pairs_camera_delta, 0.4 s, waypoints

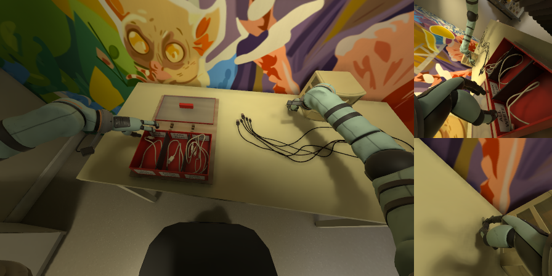R 417 -120 699, -1 59 81, 33 -76 56, 0, tips 27 65 79, 24 93 102, 5 34 54. L -222 -19 496, 6 24 97, -97 25 0, 47, tips 17 -20 105, 18 -73 106, 3 -86 105. Base. Head 2 44. Camera 532, -1 -55 -84

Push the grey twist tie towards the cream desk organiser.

R: position x=+1 y=-1 z=+0 rotation rx=-0.1 ry=-0.2 rz=-0.4 thumb thumb_x=+0 thumb_y=+1 thumb_z=-1 index index_x=+0 index_y=-1 index_z=+0 middle middle_x=+0 middle_y=+0 middle_z=+0 | L: position x=+0 y=+0 z=+0 grip=-1 thumb thumb_x=+0 thumb_y=+0 thumb_z=+0 index index_x=+0 index_y=+0 index_z=+0 middle middle_x=+0 middle_y=+0 middle_z=+0 | base forward=+0 left=+0 turn_left=+0.0 | head pan=-0.1 tilt=-0.1
